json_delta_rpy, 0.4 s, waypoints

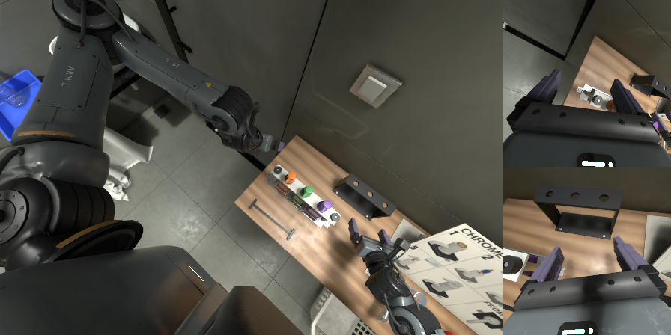R 472 -264 1006, 70 25 -67, 34 -94 0, 94. L 455 185 1112, 52 -9 -85, 25 -93 25, 94. Base. Camera 200 34 1704, 24 21 -95, 66 -76 0

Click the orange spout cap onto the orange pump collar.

{"right": {"position": {"x": -0.1, "y": 0.1, "z": -0.2}}, "left": {"position": {"x": 12.3, "y": 41.5, "z": 1.8}, "rotation": {"roll": 12.1, "pitch": -11.5, "yaw": -23.2}}, "base": {"forward": 0.1, "left": -0.1, "turn_left": 0.0}}
